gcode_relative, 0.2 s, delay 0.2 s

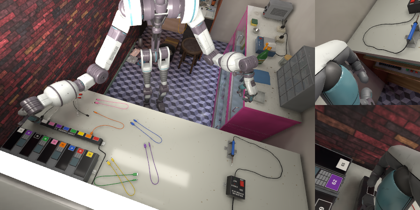R 486 -935 119, 9 -6 -99, -60 -80 0, 8, tips 24 38 133, 26 79 135, 9 54 93. L 622 481 201, 0 1 -100, -94 -34 0, 2, tips 24 -42 133, 27 -75 135, 9 -54 93. Base. Camera 1067 -279 1102, -48 15 -86, 22 97 5

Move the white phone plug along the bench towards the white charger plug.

T1 G91 G1 X-4.4 Y9.1 Z-0.7 A0.0 B-0.1 C1.0 S7.8
T2 G91 G1 X0.0 Y0.0 Z0.0 A0.0 B0.0 C0.0 S2.6
M100 (base) -0.3 0.1 0.0
